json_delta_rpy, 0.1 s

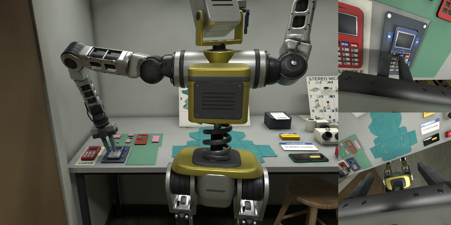R 338 -47 554, 0 0 -100, 0 -100 0, 110. L 228 491 39, 7 -21 -98, 12 -97 22, 20. Base. Camera -869 4 589, 94 17 -31, 17 -98 -3

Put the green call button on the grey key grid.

{"left": {"position": {"x": 6.4, "y": -1.3, "z": 4.3}, "rotation": {"roll": 0.6, "pitch": -0.1, "yaw": -6.6}}}
